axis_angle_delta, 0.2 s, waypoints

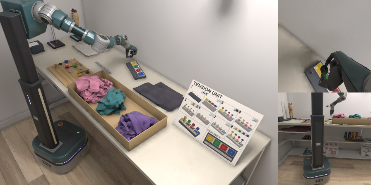R 574 -422 888, -1 1 -100, 96 -29 -1, 15, tips 17 26 107, 17 67 108, 6 45 63, -10 43 56, -21 42 51. Base. Camera -912 -1323 1827, 70 39 -60, 48 -87 0

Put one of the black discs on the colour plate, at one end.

position: 1.6 -1.6 -0.8; rotation: -0.63 -0.77 -0.15 0.5; gripper: 0.0; thumb: 0.1 1.0 -0.3; index: 0.1 -1.0 -0.4; middle: 0.0 0.0 0.0; ring: 0.0 0.0 -0.1; little: 0.0 0.0 0.1
base: 0.0 0.0 0.0
